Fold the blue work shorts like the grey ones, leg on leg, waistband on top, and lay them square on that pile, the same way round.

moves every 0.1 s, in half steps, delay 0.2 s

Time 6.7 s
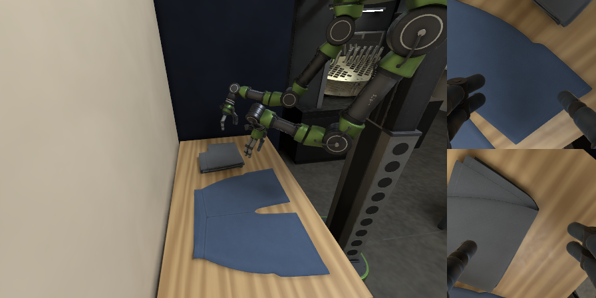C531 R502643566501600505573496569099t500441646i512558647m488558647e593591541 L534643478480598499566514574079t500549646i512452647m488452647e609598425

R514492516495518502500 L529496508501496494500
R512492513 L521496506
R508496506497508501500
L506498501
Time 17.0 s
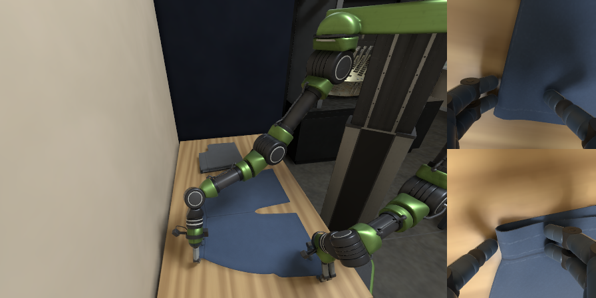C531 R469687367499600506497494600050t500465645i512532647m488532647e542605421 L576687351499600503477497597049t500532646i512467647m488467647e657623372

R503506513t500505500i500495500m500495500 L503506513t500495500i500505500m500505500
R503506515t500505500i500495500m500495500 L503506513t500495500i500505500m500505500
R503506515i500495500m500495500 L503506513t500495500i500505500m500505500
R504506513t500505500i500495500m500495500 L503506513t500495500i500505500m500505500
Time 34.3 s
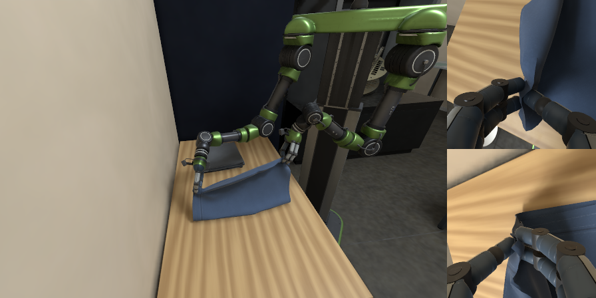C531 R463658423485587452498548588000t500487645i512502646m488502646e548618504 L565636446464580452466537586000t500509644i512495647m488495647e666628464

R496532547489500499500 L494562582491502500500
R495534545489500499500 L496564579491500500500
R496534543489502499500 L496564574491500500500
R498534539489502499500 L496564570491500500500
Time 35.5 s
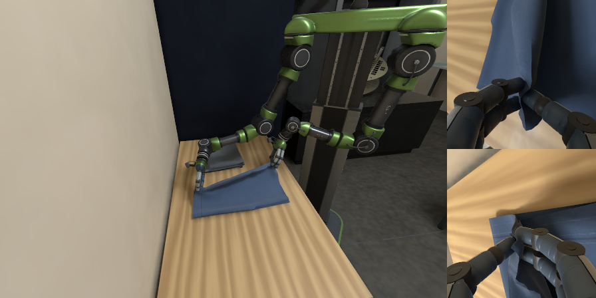C531 R461674442487578438499562578000t500487645i512502646m488502646e549620513 L561665479465571439467551579000t500509644i512495647m488495647e668628470

R500512509 L502522519
L503514513
hold
hold
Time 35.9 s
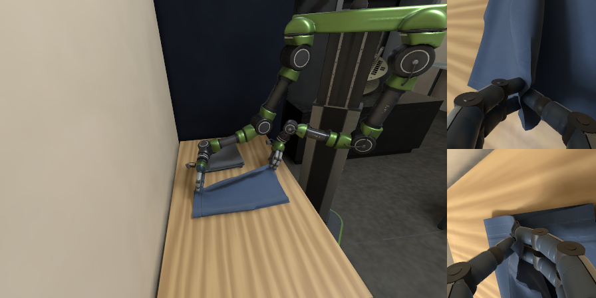C531 R460676444487576436499564577000t500487645i512502646m488502646e548620514 L561670482465570438467553578000t500509644i512495647m488495647e666628471

R502498501
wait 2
R501498503 L504500502498500499500
R503500504497500501500 L503504504496500498500
R501502507 L501508507493500496500
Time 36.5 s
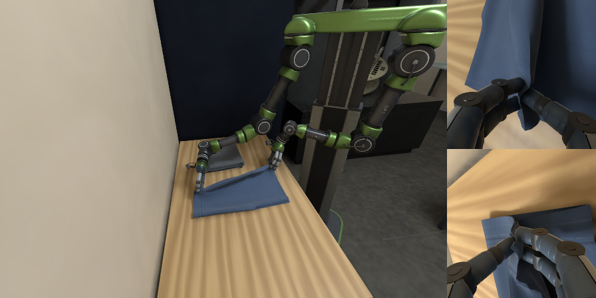C531 R460677444487576436499564577000t500487645i512502646m488502646e547619514 L561671483465570438467553578000t500509644i512495647m488495647e666628471

R500504509496502500500 L500510509492500494500
R499504511 L497514510490498493500
R498506513496502500500 L497516510487498491500
R498508513 L496520512485498490500
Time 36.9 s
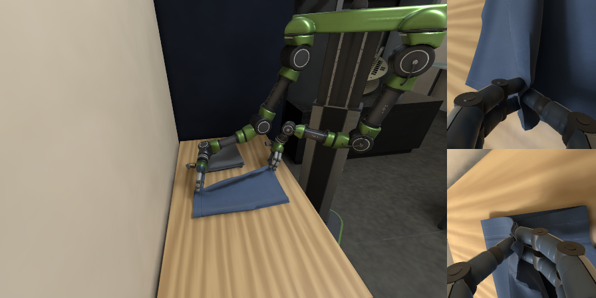C531 R460678445487575435499566575000t500487645i512502646m488502646e547619514 L560673484467568435468557576000t500509644i512495647m488495647e664627472

R497510514496500500500 L497520514485498490500
R499510515496500500500 L497522514486496488500
R499510515495502502500 L497520514486496488500
R499510515495502502500 L496520512485498490500
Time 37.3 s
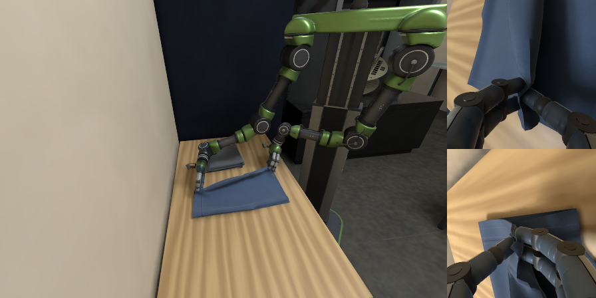C531 R459680447487573433500567574000t500487645i512502646m488502646e546619515 L560676486472565429471565570000t500509644i512495647m488495647e659626475

R499508515 L498518513485498490500
R500508513496500500500 L499516511487498491500
R501506512 L499514511488498492500
R500504509 L498512508492498494500
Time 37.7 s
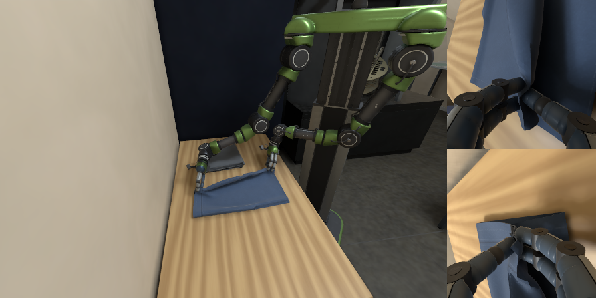C531 R459682450486571432500569572000t500487645i512502646m488502646e545618516 L559680487477560423474572564000t500509644i512495647m488495647e654624479

R499502506 L499510506494498495500
R500500504498500499500
hold
hold
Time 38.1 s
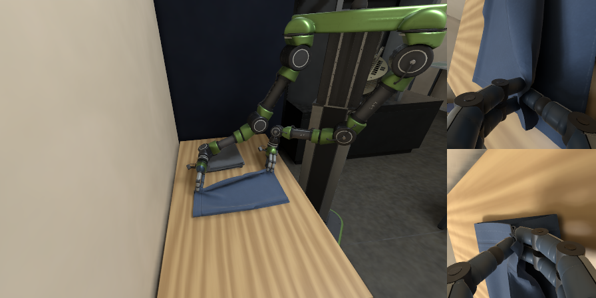C531 R459683451486571431500570571000t500487645i512502646m488502646e543618516 L558681488480557420476576560000t500509644i512495647m488495647e649622482

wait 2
Rt500519491i500486492m500486492 Lt500482490i500515492m500514492
Rt500509496i500498497m500498497 Lt500493496i500503496m500503496
Rt500497500i500512500m500512500 Lt500506500i500490499m500491499
Rt500493501i500516500m500516500 Lt500512501i500486500m500487500
Rt500491501i500516500m500516500 Lt500513502i500486501m500486501
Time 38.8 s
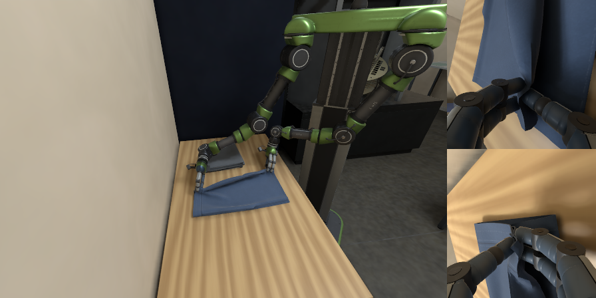C531 R458683451486570430500571571000t500487645i512502646m488502646e542617516 L558682488481556420476577560000t500509644i512495647m488495646e649622482

R504498500t500494501i500510500 Li500492501m500491501
Rt500498500i500504500m500504500 Lt500503501m500497501
Rm500500501
Rt500502499i500499500m500499500 Lt500499500
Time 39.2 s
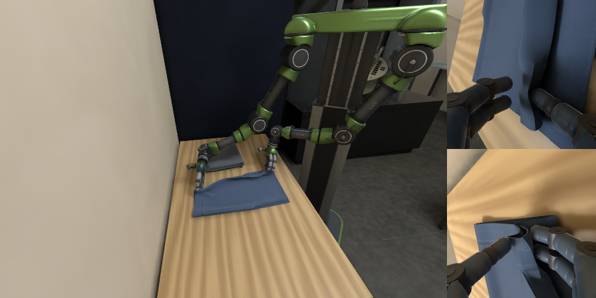C531 R458683451486570430500571571023t500480645i512519646m488519646e542617516 L558682489481557420476577560022t500520645i512481647m488481646e649622482

Rt500505498i500496499m500496499
Rt500507498i500494499m500495498
hold
R501498503502500501500 L503498504
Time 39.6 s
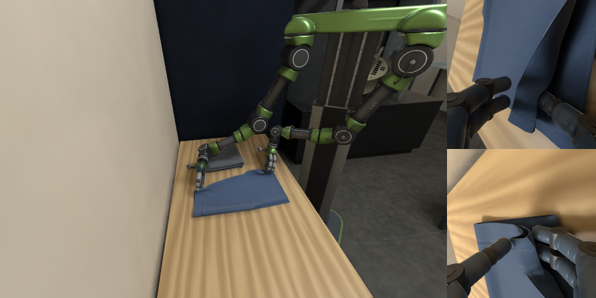C531 R459683451486570430500571571021t500481644i512519646m488519646e543617516 L558682488481557420476577560023t500521646i512481647m488481647e649622482

R502496505504500502500t500501500i500499500m500499500 L501498507504500500500
R502496510506500501500t500499501i500501501m500500501 L501498512508500502500
R502496514511500501500t500498501 L499498515513500502500
R501496516513500502500m500501501 L502500519515500501500
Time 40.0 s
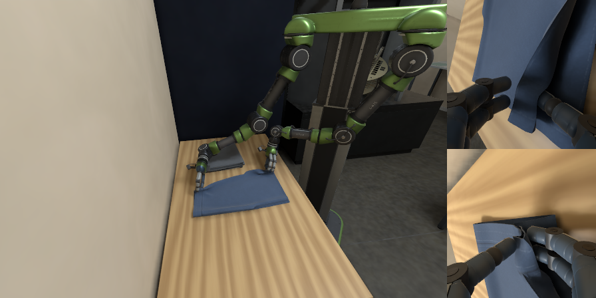C531 R458683451486571431500570571012t500486643i512514645m488516645e543617516 L558682489481557420476576560023t500520645i512481647m488481647e649622483

R500496518515500501500t500499501i500501500 L500500522518498500500
R499498520515500501500t500499501 L499500524520498501500
R500498522518500500500t500499501 L498500526521498502500
R499498524518500500500 L500500527522498500500
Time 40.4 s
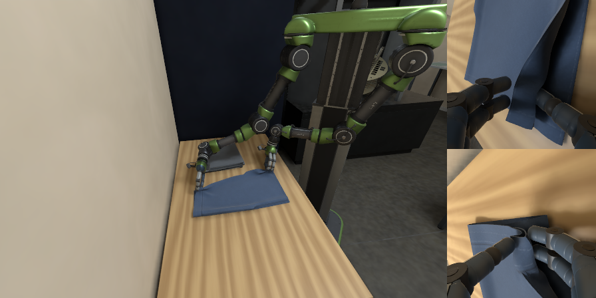C531 R458683454486575435499565576015t500484644i512516646m488517646e545618517 L558682492480563425475571566023t500520645i512481647m488481647e649622482

R499496524520498501500 L499498529524498501500
R499496524520498501500t500497500i500503500m500502500 L499498529524498501500
R499496524520498501500 L499500529524498501500
R499498524520500501500 L499500529524498501500
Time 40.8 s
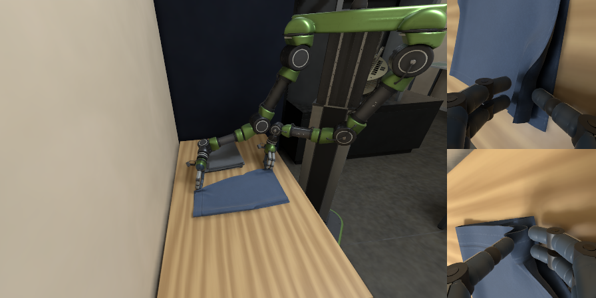C531 R458683458486581443499557582016t500483645i512516646m488517646e546619517 L557682496481572433474562574023t500520645i512481647m488481647e649622481

R499496524519500503500 L500500527522498500500
R500496522517500502500 L499498524521500502500
R501498521515500501500 L500498522520500501500
R501498516513500500500 L499498520517500502500
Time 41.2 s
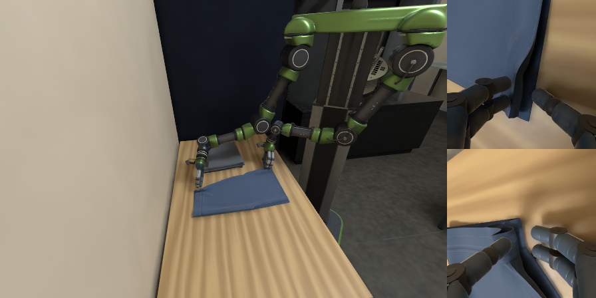C531 R457683462486587452498548588021t500480645i512519646m488519646e547620517 L557683501482580443473552581023t500520645i512481647m488481647e649622481

R502498514511500501500 L500500518513498500500
R502498510509498500500 L500500513511498501500
hold
hold
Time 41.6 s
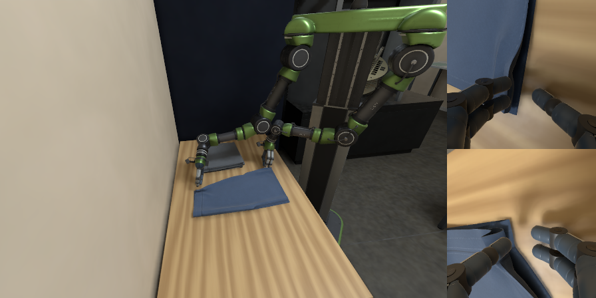C531 R457683465485590459498541591022t500480645i512519646m488519646e548620518 L556683505481585451473543586023t500520645i512481647m488481647e650623480

hold
hold
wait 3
R504488497506500501500t500494500i500506500m500506500 L503490499506502505500t500505500i500495500m500495500
R503480495513498502500t500486500i500514500m500514500 L504484496513504509500t500513500i500487500m500487500
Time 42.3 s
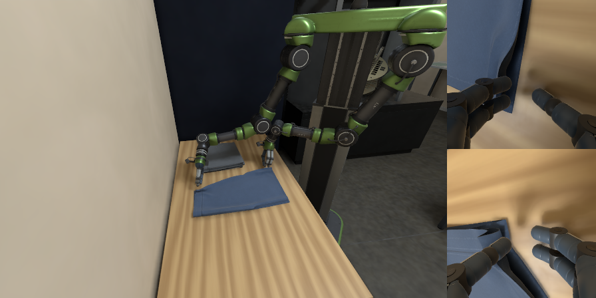C531 R457683466486591461497539592022t500480645i512519646m488519646e548620517 L556683506481587453472541587023t500520645i512481647m488481647e650623480

R503476490517496502500t500484500i500516500m500516500 L505478494519506512500t500516500i500484500m500484500
R502476487519496503500t500488500 L506480492520506513500
R502478483519496503500i500506500 L505482489521506511500
R502482483519498503500 L505486487522504509500
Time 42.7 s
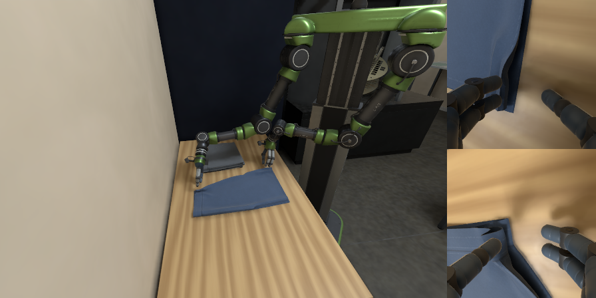C531 R457681465486593467496532595048t500467645i512532646m488532647e548620517 L556681505476589460473533590048t500533646i512468647m488468647e653624477

R503486481517498502500 L505488487521502506500
R504490479517498502500 L503490486521502506500
R504494475520498501500 L505496480521502502500
R505496469521498502500 L506498476522502500500
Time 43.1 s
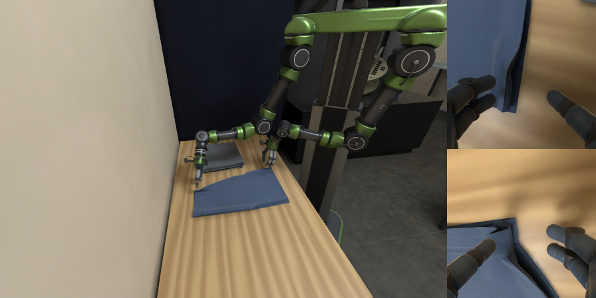C531 R457679462485596476494524597055t500463645i512535646m488535646e548620514 L557679504472591471473522594055t500537645i512464647m488464647e658626473

R507498461521498504500 L506500467522500496500
R507502454521498504500 L507504461523500494500
R510504454521498504500 L506506458522500491500
R507506454519498503500 L505506460521502490500
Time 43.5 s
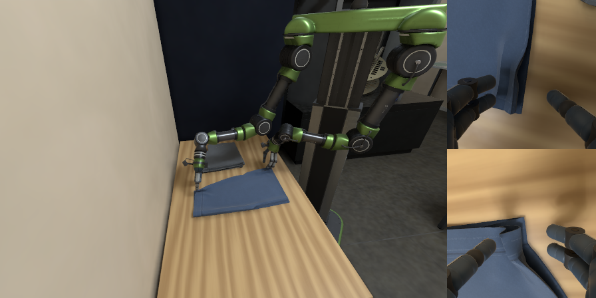C531 R457678457484598488493511599055t500463645i512535646m488536646e546619510 L557678499472595484474508596055t500537645i512464647m488464647e661627470

R507506463514498503500 L504508466517502488500
R507508472511500501500 L504508475512500490500
R505512485506500501500 L503512486507500490500
R503516495 L503516495505500491500
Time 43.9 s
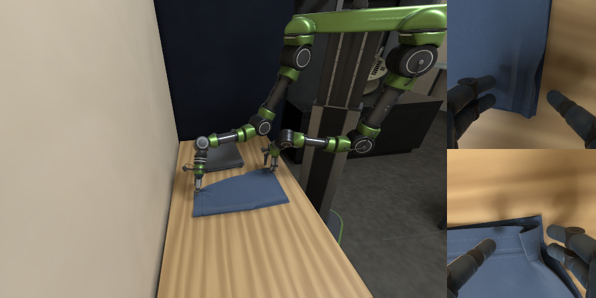C531 R458680450483598498491501600055t500463645i512535646m488536646e545617505 L558680493477597495475499597055t500537645i512464647m488464647e661627468

R503520499 L502518501
R503518504 L503516504500500496500
R502512505 L502512505
R501506507 L502506505501500498500
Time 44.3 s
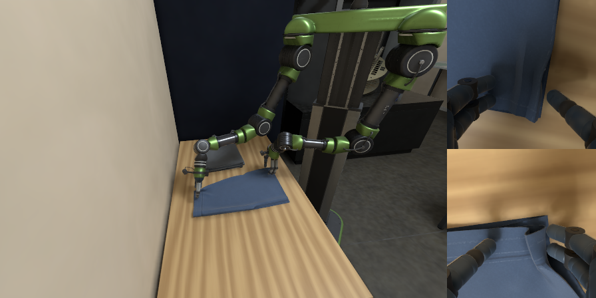C531 R458683449483598500492499600055t500463645i512535646m488536646e544616504 L558683492482598498475497597055t500537645i512464647m488464647e659626467

R503502508 L501502507
R502500510 L500500509
R503498513 L501498512
R501498516 L500498513
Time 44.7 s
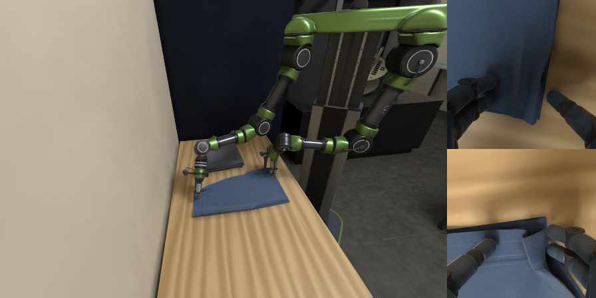C531 R458684450483598500492499600055t500463645i512535646m488536646e544616504 L558684493483598498475497597055t500537645i512464647m488464647e658626468

R500498518 L501498516
R499498520 L500500518
R498498521 L502500519
R499498524 L501500521
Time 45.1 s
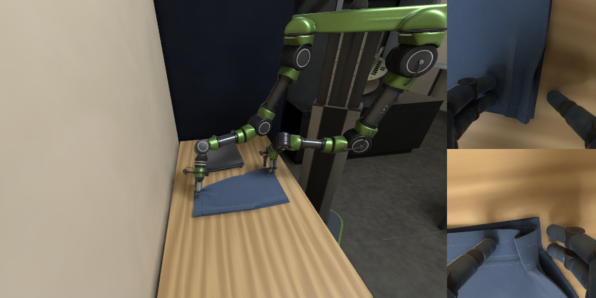C531 R458685452483598500491499600056t500463645i512535646m488536646e544616505 L557684495483598498475497597055t500537645i512464647m488464647e657626468

R500498527 L500498522
R500498527 L499498524
R501498530 L500498527
R499498533 L499500529
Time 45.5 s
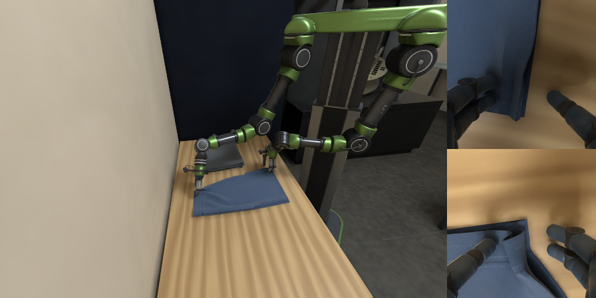C531 R457685456482598500491499600056t500463645i512535646m488536646e545617506 L557684498483599498475497597055t500537645i512464647m488464647e657626469

R498498535 L498500530
R498498535 L498498530
R497498537 L499498533
R498496539 L498498535
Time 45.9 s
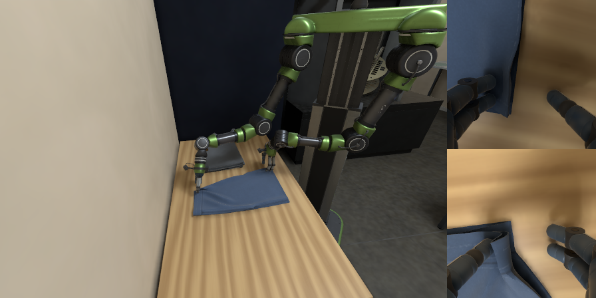C531 R457685461482598500491499600056t500463645i512535646m488536646e546618508 L556684503483599498475498597056t500537645i512464647m488464647e655625470

R497496541 L499498538
R497498541 L498498535
R501498530 L501500525
R501498516
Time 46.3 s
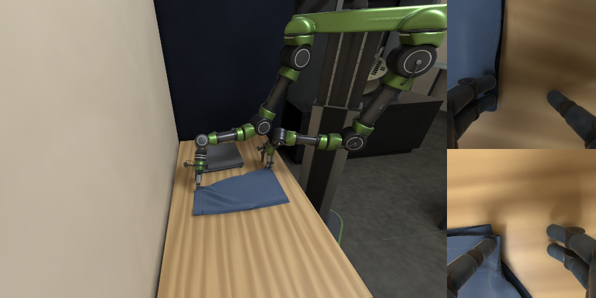C531 R456685468482598500491499600056t500463645i512535646m488536646e546619511 L556684509483599498475498597056t500537645i512464647m488464647e654625472

L502498505
hold
R502498501
hold
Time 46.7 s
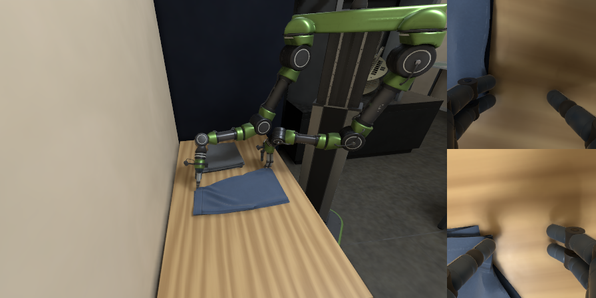C531 R456685470483598500492499600056t500463645i512535646m488536646e547619512 L556684511483599498475497597056t500537645i512464647m488464647e653625473

R502494501 L502494501
R502482501e498482499 L502482501e497484501
R502464501e498466499 L502466501e497466501
R504444502e498452499 L503446499e497452501
R504434500e500446500 L503436499e500446500
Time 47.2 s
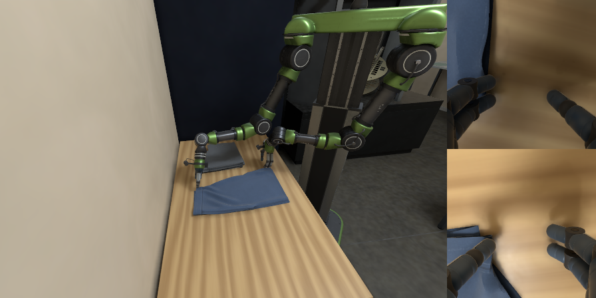C531 R455684470483598500492499600056t500463645i512535646m488536646e546618512 L555683511483599498475497597056t500537645i512464647m488464647e653624473

R504434500e498444499 L503436499e500444500
R503436499e498442499 L502438501e497444501
R502440501e496442498 L502442501e497444501
R502444501e496442498 L502444501e497444501
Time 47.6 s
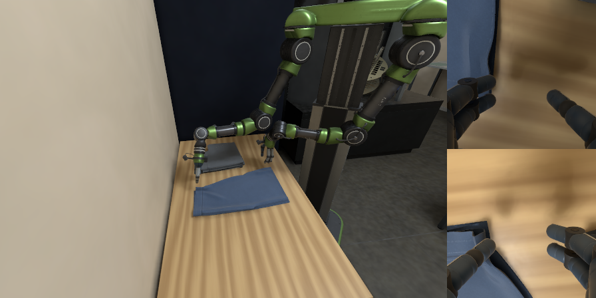C531 R456675470482598500491499600056t500463645i512535646m488536646e547610512 L555674511483598498475497597056t500537645i512464647m488464647e653616473

R502452501e496442498 L504454502e497444501
Re496454498 L504470502e497456501
hold
hold
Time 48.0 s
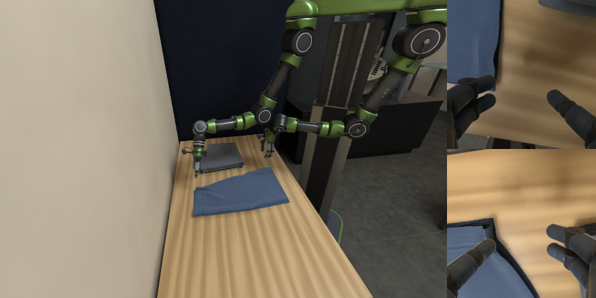C531 R456666470483598500492499600056t500463645i512535646m488536646e547601512 L555665511483599498475497597056t500537645i512464647m488464647e653607473

hold
L503498499
hold
hold
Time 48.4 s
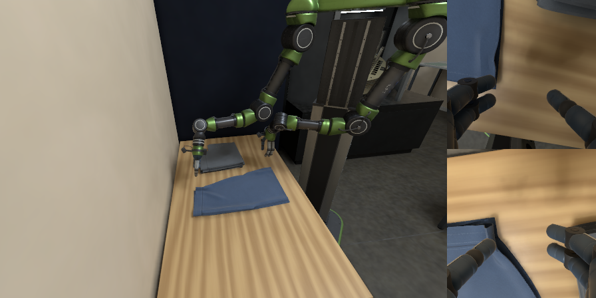C531 R455664470483598500492499600056t500463645i512535646m488536646e546598512 L555663511483599498475497597056t500537645i512464647m488464647e653604473

Rt500494500i500507500m500507500 L497498487496504503500t500507500i500494500m500493500
Rt500485500i500516500m500516500 L492500476490506506500t500515500i500485500m500485500
Rt500484500i500517500m500516500 L485500463487510509500t500516500i500484500m500484500
L482500455486514511500
Ri500505500m500505500 L480500447483516512500
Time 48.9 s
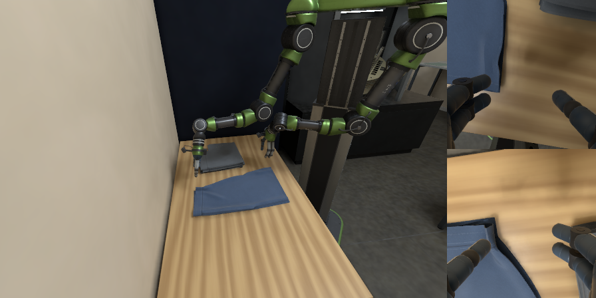C531 R456664470483598500492499600074t500454646i512545647m488545647e546598512 L554663509481598496477500597074t500546646i512455647m488455647e653604472

L478500442481518511500
L477500435478520511500
L474498431478522513500
L475498426476526512500
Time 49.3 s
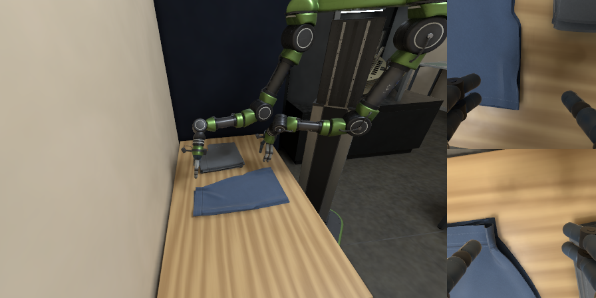C531 R456664470483598500492499600090t500446645i512553647m488553647e546598512 L550664500474596489486508599089t500554646i512448647m488448647e652604471

R504496500 L472496423474526511500
R509498500504494502500 L471494420474528511500
R516498499504490504500 L472494418471530512500
R522500500508484506500 L471492416472532511500
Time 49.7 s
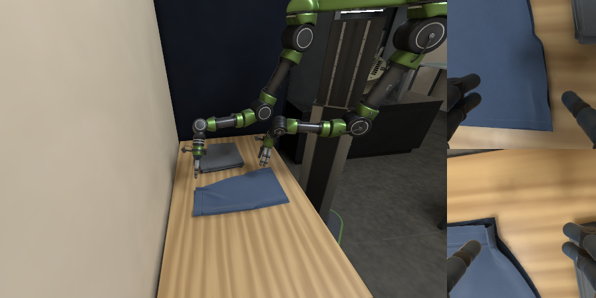C531 R456664470483598500491499600090t500446645i512553647m488553647e547598512 L545663488466592480499521598089t500554646i512447647m488448647e651603470

R527500500507482508500 L471492416472534511500
R530500499509480509500 L471490416471536508500
R534500499511476510500 L471492416471538508500
R537500498512474511500 L472490418470538505500
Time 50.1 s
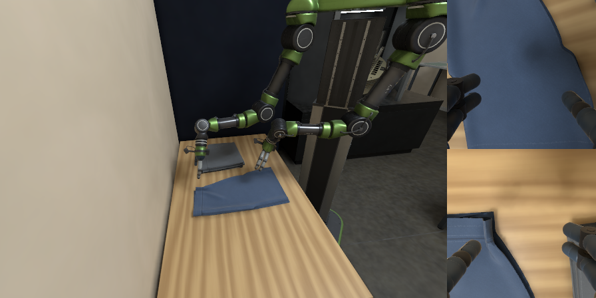C531 R458664470480598502484495599090t500446645i512553647m488553647e549599512 L541663475457586474512534593089t500554646i512447647m488448647e649603467

R540500500513472509500 L474490419471538503500
R542498501515470510500 L474490424472538502500
R545498500514468512500 L475492426475540501500
R549498500514464512500 L475492429476540499500
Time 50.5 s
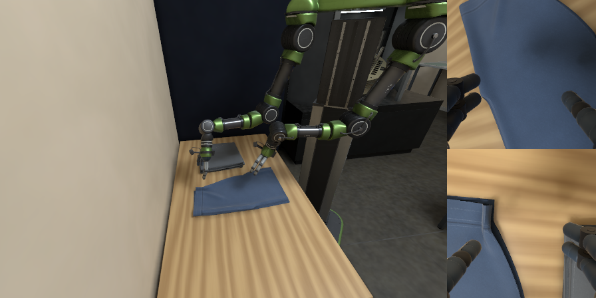C531 R464665470473596505469486594090t500446645i512553647m488553647e555602513 L535661460447580471532550580089t500554646i512447647m488448647e646601465

R551498501514464512500 L478492433477540497500
R553496502516462513500 L480494438478540495500
R555494503517462511500 L481494441480538495500
R556494504517460511500 L483494444481538493500
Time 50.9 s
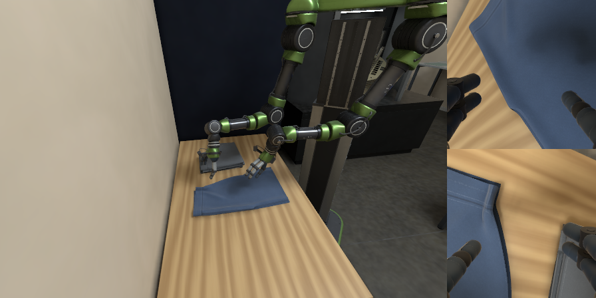C531 R470665470466594507455478586090t500446645i512553647m488553647e562604514 L531660450442577473547559565089t500554646i512447647m488448647e641599461

R558494505517460511500 L486494448484536492500
R560494506517458511500 L490496453486536493500
R559494508517458511500 L491496455487534491500
R561494508518458509500 L493496461488532492500
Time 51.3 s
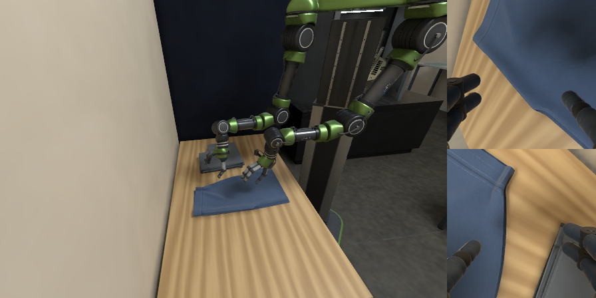C531 R480664471458590507437465569090t500446645i512553647m488553647e570606516 L527659439439576479563563544089t500554646i512447647m488448647e636596458

R561492508516460508500 L494496463489530490500
R561492508516460508500 L498498468491528491500
R558492509514462507500 L500498469491526491500
R559492512515462505500 L503498472493522492500
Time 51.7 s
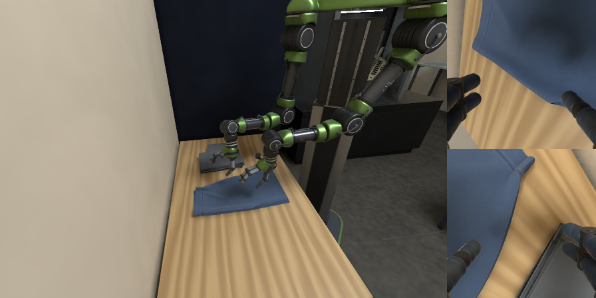C531 R488663472452588505426457552090t500446645i512553647m488553647e578608519 L525659434439578485572563530089t500554646i512447647m488448647e631593455

R556492513515464505500 L503496477495520493500
R556492513515466505500 L504498479497518492500
R554492514513466505500 L505496482496516494500
R552492513512468504500 L504498488
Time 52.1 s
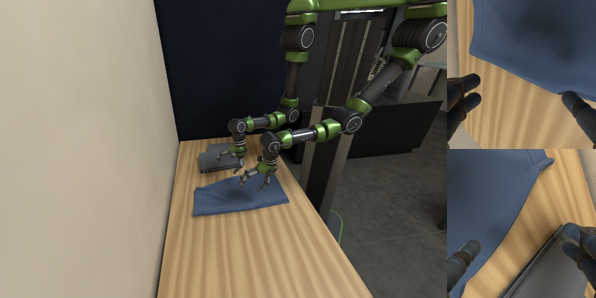C531 R498662474448585501418450528090t500446645i512553647m488553647e586608523 L525659429441580490579559515089t500554646i512447647m488448647e628591452

R547492513512470504500
R545490514512474504500
R543492513511476501500 L503498499
R538492513511478501500
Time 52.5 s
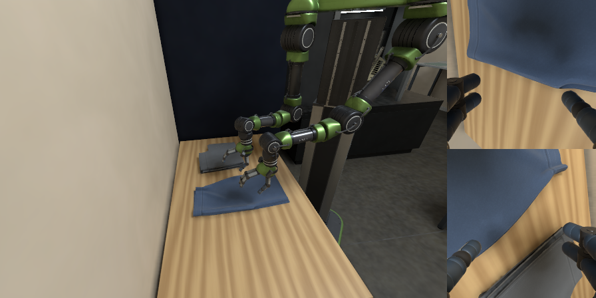C531 R506661475446584497416446509090t500446645i512553647m488553647e592608527 L525659427443582493581558510089t500554646i512447647m488448647e626589451

R535492511508480502500
R530494511508482502500
R527494509506486501500
R519496507504490500500
